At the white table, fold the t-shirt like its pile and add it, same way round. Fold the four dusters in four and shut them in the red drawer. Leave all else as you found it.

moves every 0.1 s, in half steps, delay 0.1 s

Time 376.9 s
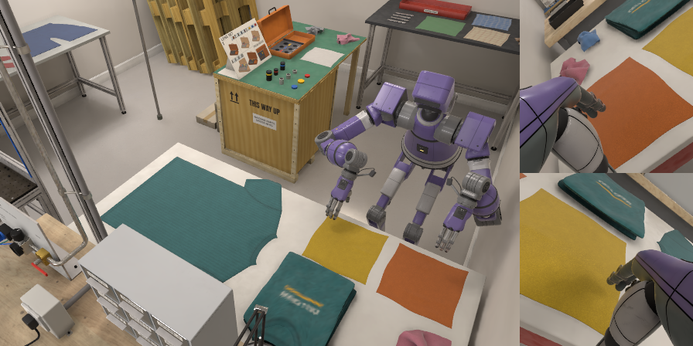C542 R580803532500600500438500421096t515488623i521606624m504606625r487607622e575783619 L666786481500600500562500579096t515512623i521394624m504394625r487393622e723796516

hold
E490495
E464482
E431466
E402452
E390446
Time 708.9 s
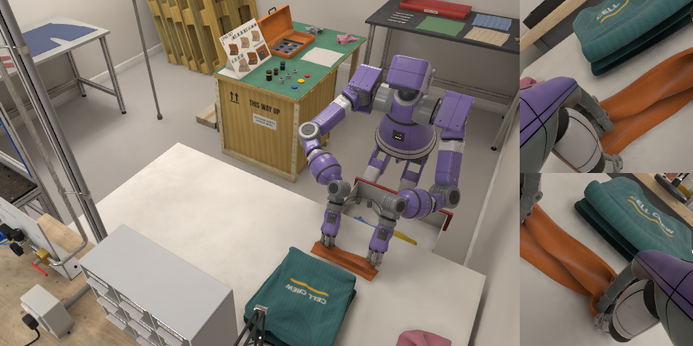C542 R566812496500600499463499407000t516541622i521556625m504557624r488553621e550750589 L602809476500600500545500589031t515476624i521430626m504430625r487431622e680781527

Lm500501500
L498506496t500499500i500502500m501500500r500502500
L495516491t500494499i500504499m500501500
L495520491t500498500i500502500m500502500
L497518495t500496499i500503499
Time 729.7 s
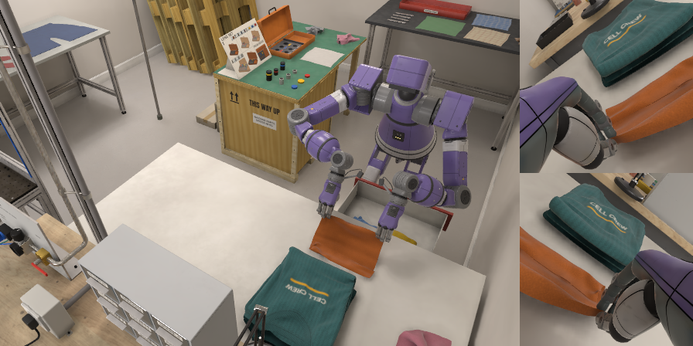C542 R565787514496600495448493415000t516543622i521558624m504558624r488555621e539740603 L610787487497600495552506585000t516457622i521443624m504442624r487444622e688778523

R507438512495502503500 L506438508495502503500
R509438513495502503500i499492498r500499500 L508438511495502503500
R510438515495502503500m501497499e494470501 L508440511495504503500m500502500
R510440515493502504500t500510496e494468501 L508440514493504504500t500492497
R511440517494504506500r500499500 L510438515493502504500r500501500
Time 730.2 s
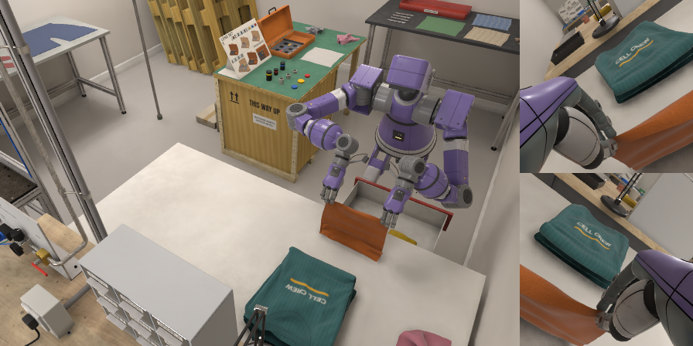C542 R567770518493599489447487416000t516542622i520557625m504557624r488555621e537733604 L612771489493599489554513583000t516457622i521443624m504442624r487444622e686773518

R514440522494502506500i500491497 L511440517494502506500t500491497i499507498m500502499
R517440523493502504500 L512442518492502506500
R515448524493502504500 L513448520491502505500m500503499
R515454524494502506500 L513454520493502504500r500501500
R512464518496500505500 L511462517t501491496i500508497
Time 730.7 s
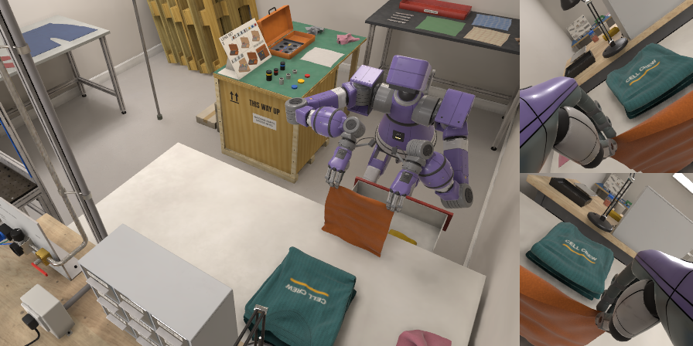C542 R570755524488598482446479419000t516542622i521557625m505557624r488554621e536727605 L615755494488598482554522581000t516457622i521443625m504443624r487445622e684768515

R509474513496500502500 L507474512498500501500t501490496
R504488507 L504486507498500501500
R501496502
hold
hold
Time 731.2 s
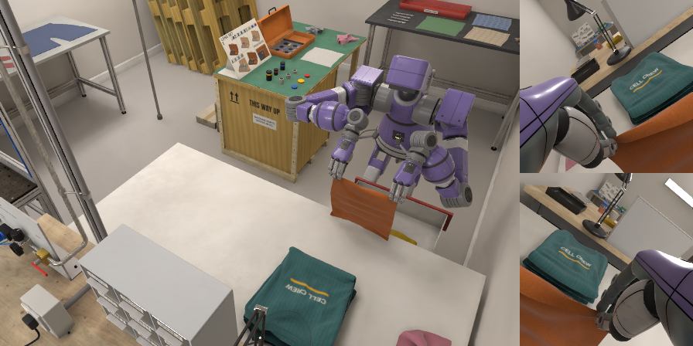C542 R572750526487597480446476419000t516542622i521557625m505557624r488554621e536725605 L616750496486597480554524580000t516457622i521443625m504443624r487446622e682767514

hold
hold
hold
hold
hold
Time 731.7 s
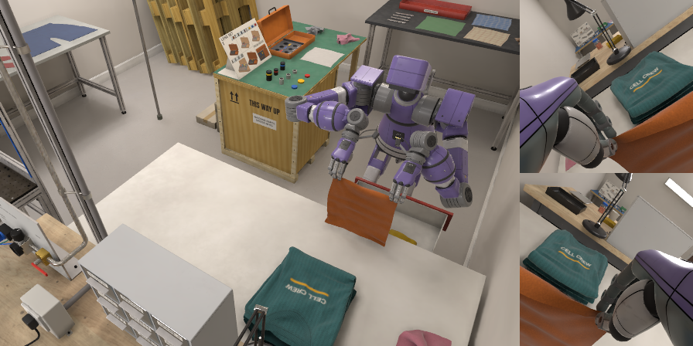C542 R572750526487597480446476419000t516542622i521557625m505557624r488554621e536725605 L616750496487597480554524581000t516457622i521443625m504443624r487446622e682767514

hold
hold
hold
hold
hold
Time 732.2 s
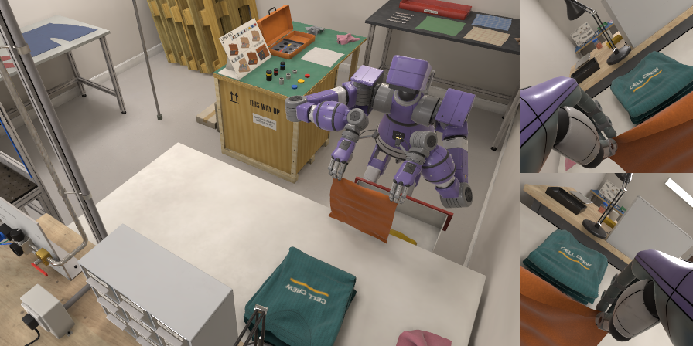C542 R572750526487597480446476419000t516542622i521557625m505557624r488554621e536725605 L616750496487597480554524581000t516457622i521443625m504443624r487446622e682767514

hold
hold
hold
hold
hold
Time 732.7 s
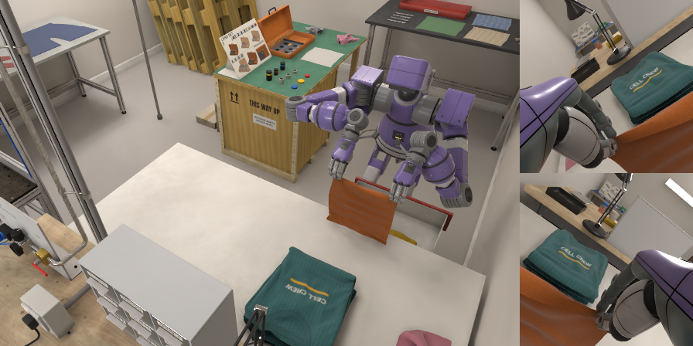C542 R572750526487597480446476419000t516542622i521557625m505557624r488554621e536725605 L616750496487597480554524581000t516457622i521443625m504443624r487446622e682767514

hold
hold
hold
hold
hold
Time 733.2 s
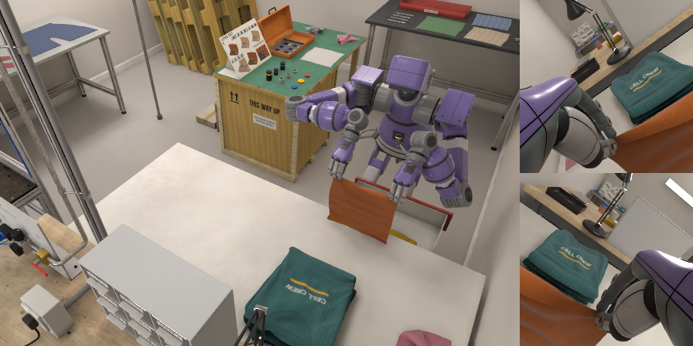C542 R572750526487597480446476419000t516542622i521557625m505557624r488554621e536725605 L616750496487597480554524581000t516457622i521443625m504443624r487446622e682767514

hold
hold
hold
hold
hold
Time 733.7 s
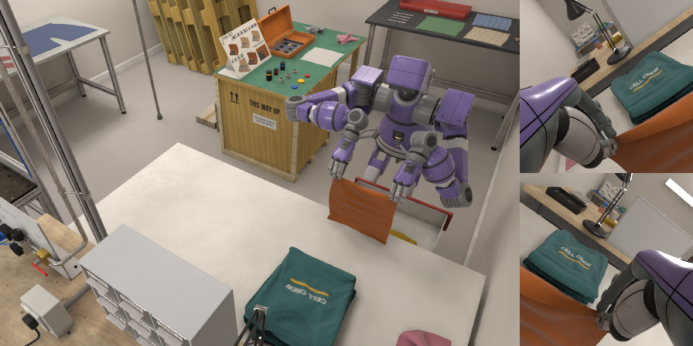C542 R572750526487597480446476419000t516542622i521557625m505557624r488554621e536725605 L616750496487597480554524581000t516457622i521443625m504443624r487446622e682767514

hold
hold
hold
hold
hold
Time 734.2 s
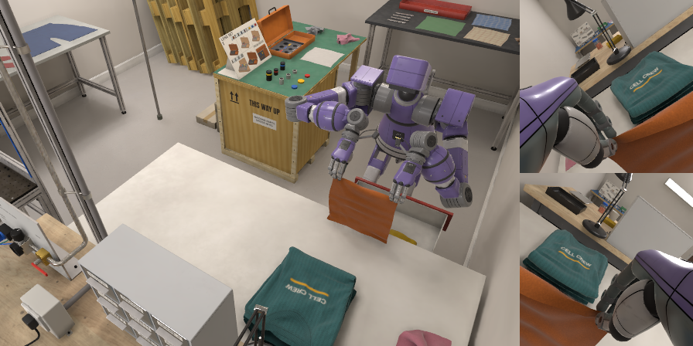C542 R572750526487597480446476419000t516542622i521557625m505557624r488554621e536725605 L616750496487597480554524581000t516457622i521443625m504443624r487446622e682767514

hold
hold
hold
hold
R499510498 L499510498
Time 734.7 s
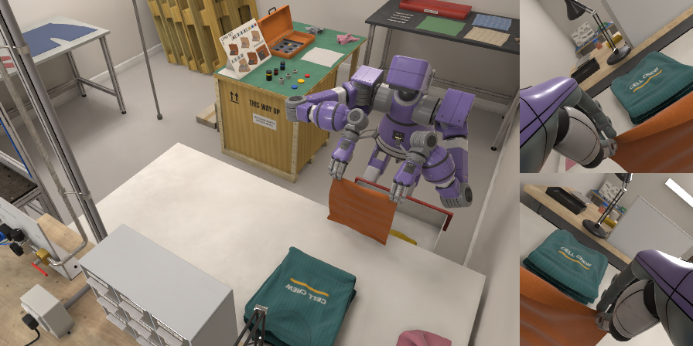C542 R572750526487597480446476419000t516542622i521557625m505557624r488554621e536725605 L616750496487597480554524581000t516457622i521443625m504443624r487446622e682767514

R498522496502500499500e501504502 L497522495502500499500e514506506
R492532489505500497500 L491532487505500497500
R486534478507500496500 L486534478509500495500
R478536467511500494500 L478536467510500493500
R473534458510500493500 L472536461510500493500
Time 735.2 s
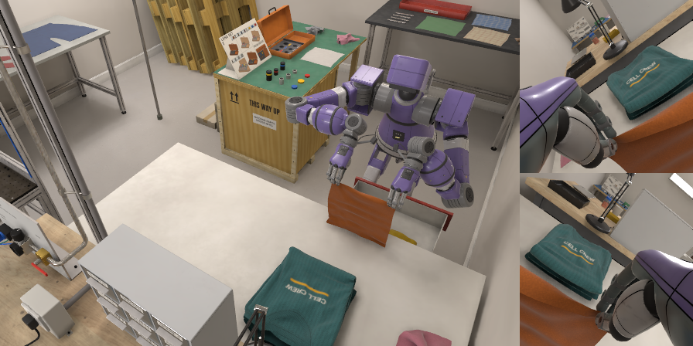C542 R570756523489598483445480419000t516542622i521557625m505557624r488554621e536728604 L615756493489598484555520581000t516457622i521443625m504443624r487446622e684769515

R472538456510500493500 L471536459511500494500
R474540460510500493500 L473538458509500495500
R475538461508500494500 L475538461509500495500
R473540462509500495500e508508482 L475540461508500494500
R476538463507500496500e510506481 L475538461506500494500
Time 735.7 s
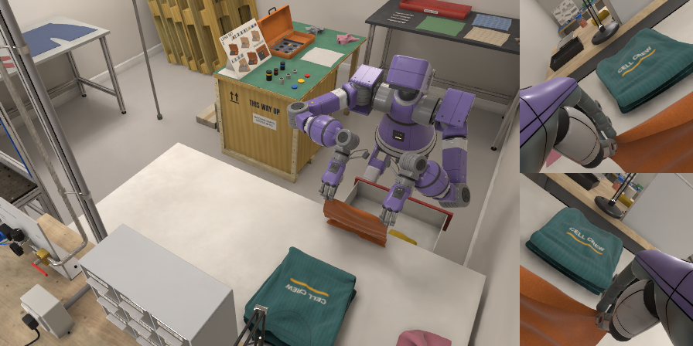C542 R563768512496600494444493417000t516542622i521557625m505557624r488554621e539732599 L607768482496600494556507583000t516457622i521443625m504443624r487446622e680768515

R476538463506500494500e512510480 L475540461505500497500
R476542463506500494500 L477540465505500497500
R477542465505500497500 L477542465505500497500
R478540467 L478538467
R479536470 L482536471500500500500
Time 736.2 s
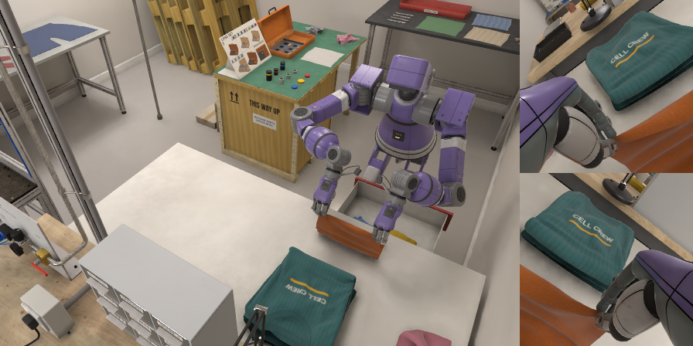C542 R556779502500600501444501417000t516542622i521557625m505557624r488554621e543735593 L600779472500600500556500583000t516457622i521443624m504443624r487446622e675767515

R484528479 L486528478
R490520485 L489520483
R495510491 L494510492
L499504498
hold
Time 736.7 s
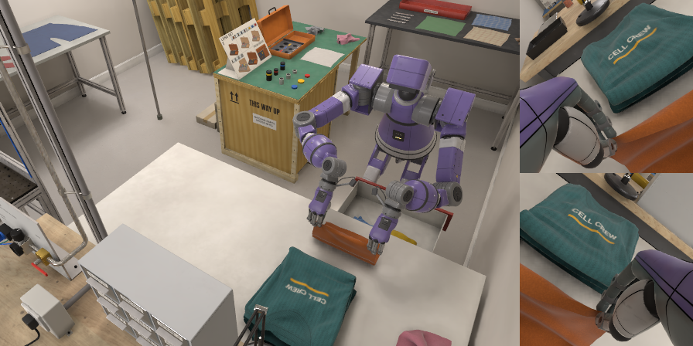C542 R553784497500600500444500417000t516542622i521557625m505557624r488554621e544738591 L597784468500600500556500583000t516457622i521443624m504443624r487446622e674767516

hold
hold
R504502507498500501500 L504502507498500501500
R509504513496500502500 L510504515496498502500
R514508522495498503500 L515506524495498503500
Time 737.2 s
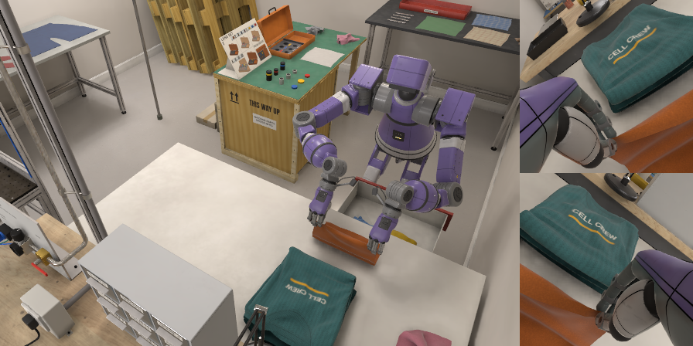C542 R554785498499600499444499417000t516542622i521557625m505557624r488554621e544738591 L598785469500600499556501583000t516457622i521443624m504443624r487446622e674768516

R517508527493498504500 L521508530494498506500
R521510532491498505500e486506528 L523510535492498506500
R523512535491498505500 L525510539491498505500
R522514533494498506500 L524514537493498504500
R521518532496498505500 L522520533495498503500
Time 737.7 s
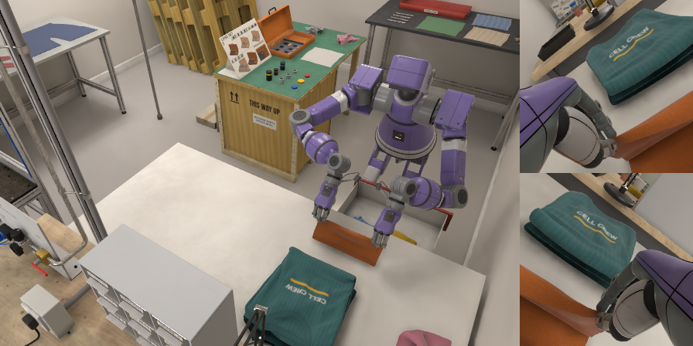C542 R559787506495600492446490416000t516542622i521557625m505557624r488554621e541740598 L604787477495600492554510584000t516457622i521443624m504443624r487446622e683775520

R521524530495498503500 L522524533495498503500e537520519
R519528531496498502500 L521526534
R518530529 L519530531
R519530526502498499500 L518532529502498499500
R516532525504498498500 L519532526504498498500
